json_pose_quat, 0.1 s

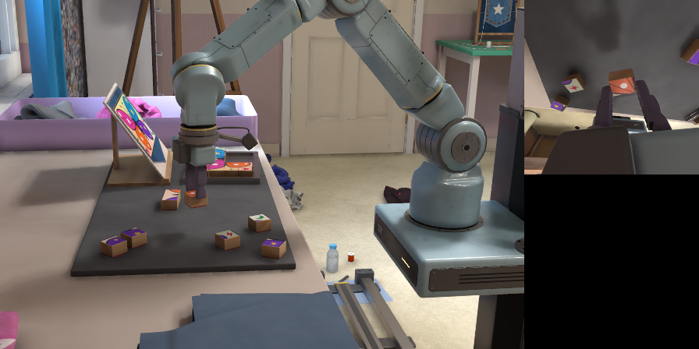R 590 178 91, 0 0 -100, 38 -92 0, 31. Camera 625 1346 482, -12 -95 -30, -99 12 1
{"arm": {"position": [0.590, 0.178, 0.091], "rotation": [0.001, -0.981, -0.195, -0.002], "gripper": 0.031}}

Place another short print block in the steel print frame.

{"arm": {"position": [0.573, 0.120, 0.096], "rotation": [0.001, -0.960, -0.280, -0.002], "gripper": 0.026}}
